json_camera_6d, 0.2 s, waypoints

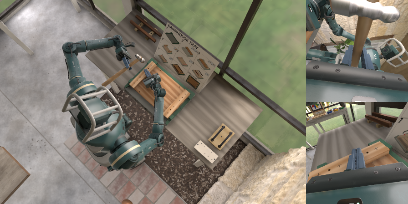R -48 -211 1810, -44 -73 53, 88 -48 7, 1. L -150 -216 1639, 38 86 -34, -39 -19 -90, 23. Base. Camera 1744, -6 -28 -96
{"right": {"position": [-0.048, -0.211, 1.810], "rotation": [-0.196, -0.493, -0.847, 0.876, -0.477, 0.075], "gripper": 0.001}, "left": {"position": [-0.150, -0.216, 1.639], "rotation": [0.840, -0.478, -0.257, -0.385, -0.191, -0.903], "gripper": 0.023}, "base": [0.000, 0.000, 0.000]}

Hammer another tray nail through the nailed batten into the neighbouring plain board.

{"right": {"position": [-0.046, -0.204, 1.829], "rotation": [-0.207, -0.530, -0.822, 0.876, -0.475, 0.086], "gripper": 0.000}, "left": {"position": [-0.149, -0.217, 1.639], "rotation": [0.838, -0.480, -0.261, -0.390, -0.191, -0.901], "gripper": 0.001}, "base": [0.000, 0.000, 0.000]}
